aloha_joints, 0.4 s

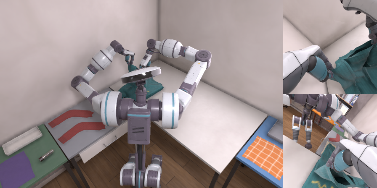R joints 141 32 -98 97 141 -81 -76, 611 11 293, 1 -2 -100, -74 68 -2, 0, tips 8 58 149, 27 53 151, 5 78 154. L joints 107 48 -52 105 80 -81 9, 758 170 292, 2 0 -100, -74 67 -1, 1, tips 20 -40 154, 28 -61 154, 6 -62 155. Torso joints 369. Base. Camera -788 -133 1292, 74 10 -66, 9 -99 -5
[1.864, 0.842, -0.905, 1.831, 1.394, -1.416, 0.152, 0.01, 0.020, -0.040, 0.154, 0.028, -0.061, 0.154, 0.006, -0.062, 0.155, 2.453, 0.552, -1.704, 1.696, 2.457, -1.410, -1.319, 0.00, 0.008, 0.058, 0.149, 0.027, 0.053, 0.151, 0.005, 0.078, 0.154, 0.369, 0.000, 0.000, 0.000]

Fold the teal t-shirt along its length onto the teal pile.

[1.865, 0.843, -0.904, 1.831, 1.401, -1.421, 0.152, 0.00, 0.024, -0.070, 0.144, 0.029, -0.043, 0.147, 0.007, -0.053, 0.150, 2.452, 0.552, -1.703, 1.696, 2.459, -1.411, -1.317, 0.00, 0.024, 0.077, 0.143, 0.029, 0.044, 0.147, 0.006, 0.069, 0.151, 0.369, 0.000, 0.000, 0.000]
